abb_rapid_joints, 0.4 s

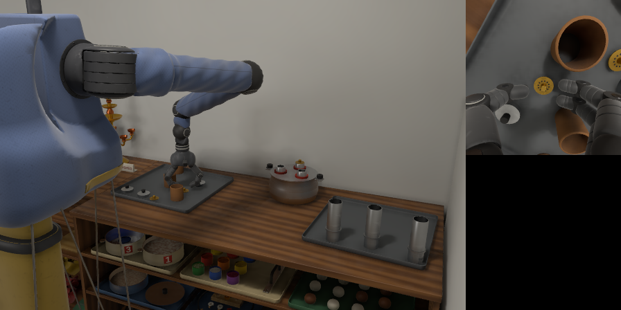R joints 83 18 -113 91 -65 -8 36, 737 -8 27, 1 0 -100, -60 80 -1, 48, tips 0 -36 159, 15 34 160, -15 34 160. Torso joints 825. Base. Camera -838 -1066 823, 84 43 -32, 46 -89 -1
MoveAbsJ [83.1,17.7,-112.7,90.5,-65.1,-7.6,36.1], vmax, fine, tool0;
g_MoveTo 47.8;
Set_thumb [0.0,-36.0,158.5];
Set_index [15.2,34.3,160.2];
Set_middle [-15.2,34.4,160.3];
Set_torso [824.8];
Set_base [0.0,0.0,0.0];

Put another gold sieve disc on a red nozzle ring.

MoveAbsJ [82.7,17.7,-112.8,90.2,-64.9,-7.8,35.8], vmax, fine, tool0;
g_MoveTo 42.8;
Set_thumb [0.0,-32.0,158.5];
Set_index [15.2,29.3,160.2];
Set_middle [-15.2,29.4,160.3];
